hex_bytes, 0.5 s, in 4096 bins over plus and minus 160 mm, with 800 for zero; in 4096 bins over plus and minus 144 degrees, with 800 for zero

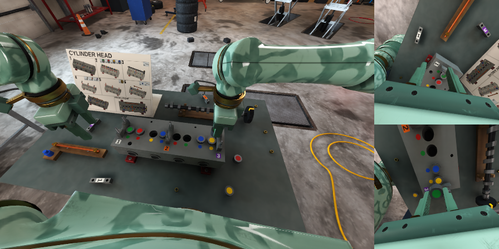R 96 330 227, 1 100 -1, 15 1 99, 31. L -301 313 217, 0 100 0, -20 0 98, 50. Base. Camera 529, 0 80 59, 100 0 0

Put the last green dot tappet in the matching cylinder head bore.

C2284AA368007FE800CD98057FC7FA8008008008C3800800800
